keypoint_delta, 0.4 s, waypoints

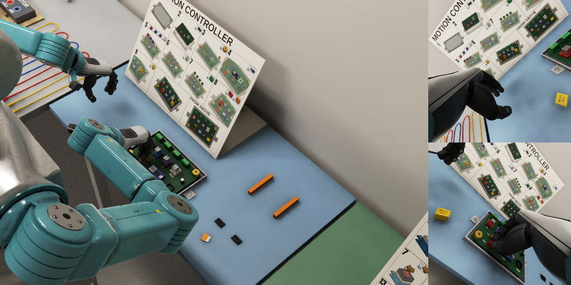R -179 1068 810, 7 100 5, 75 -8 65, 2, tips 16 38 124, 20 55 125, 6 55 125. L -294 1037 1000, -6 100 -2, -74 -6 -67, 36, tips 15 -21 124, 21 -72 125, 5 -72 125. Base. Camera 1917, 1 78 63, 100 -1 0

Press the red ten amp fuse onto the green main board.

R500469500496500497503499503t499498500i501503500m499502500 L500500500497500497503501503t500500500i500500500m500500500 B500500500
